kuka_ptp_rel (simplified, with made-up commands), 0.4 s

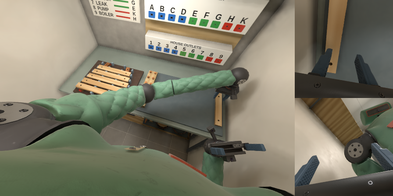R joints -33 3 0 134 0 91 21, 270 -248 1219, -19 5 98, -39 91 -12, 110. L joints 46 -6 -65 80 41 -101 66, 667 -310 956, -1 -5 -100, 6 100 -5, 48. Torso joints 885. Base. Camera 123 18 1630, 50 17 -85, 31 -95 0

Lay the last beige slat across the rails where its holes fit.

R: PTP_REL {A1 0.04, A2 -0.06, A3 -0.16, A4 0.01, A5 -0.23, A6 -0.07, A7 -0.06}
L: PTP_REL {A1 -0.43, A2 -2.42, A3 -0.37, A4 -3.36, A5 -1.58, A6 1.60, A7 2.00}
SET_base({forward 0.0, left 0.1, turn_left 0.04})
